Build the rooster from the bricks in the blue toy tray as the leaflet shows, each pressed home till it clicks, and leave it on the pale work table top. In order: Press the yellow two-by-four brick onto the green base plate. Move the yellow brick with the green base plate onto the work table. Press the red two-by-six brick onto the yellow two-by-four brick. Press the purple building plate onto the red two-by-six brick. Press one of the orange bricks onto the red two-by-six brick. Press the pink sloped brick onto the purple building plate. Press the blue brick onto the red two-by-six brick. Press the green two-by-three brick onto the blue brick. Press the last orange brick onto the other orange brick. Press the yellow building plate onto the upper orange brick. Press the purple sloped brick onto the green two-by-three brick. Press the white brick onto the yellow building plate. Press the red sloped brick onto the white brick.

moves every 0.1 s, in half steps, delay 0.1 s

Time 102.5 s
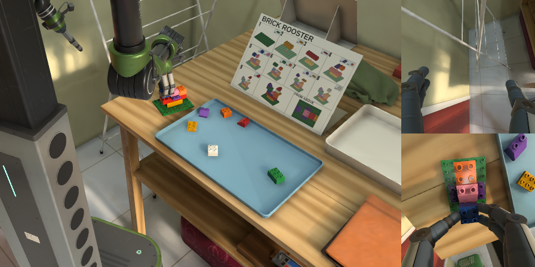C541 R472716559503600495548494413025t500481644i512523646m488523647e462640464 L381687605515574565557547433126t500575645i512426647m488426647e358639494

hold
hold
R502500498502498500500
R504502497
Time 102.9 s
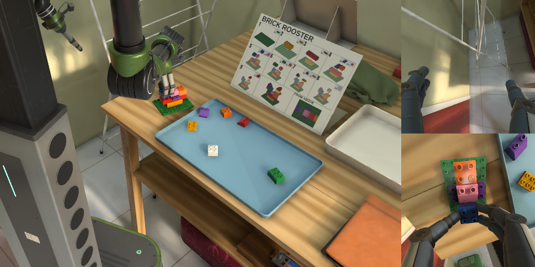C541 R472717559503600495549494413025t500480645i512522646m488522646e462640464 L381687605515574565557547433126t500575645i512426647m488426647e358639494

hold
R502502498
R502502498
R502504500
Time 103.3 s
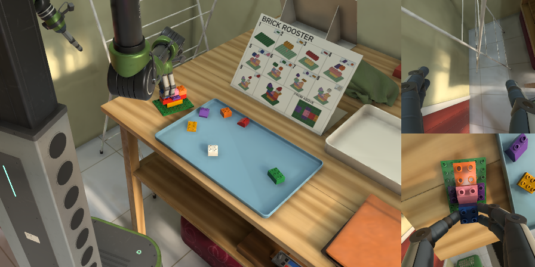C541 R473717558503600496549495413025t500480645i512522646m488522646e462640464 L381687605515574565557547433126t500575645i512426647m488426647e358639494

R500506500
R500506500
R500504498
hold
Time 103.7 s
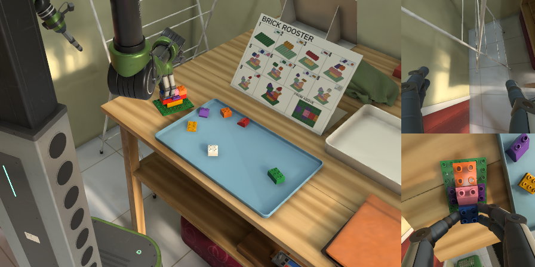C541 R473718559503600496549495413025t500480645i512522646m488522646e462640464 L381687605515574565557547433126t500575645i512426647m488426647e358639494

hold
R500514498505500503500
R501522496509500504500
R501526496509500504500
R501524496
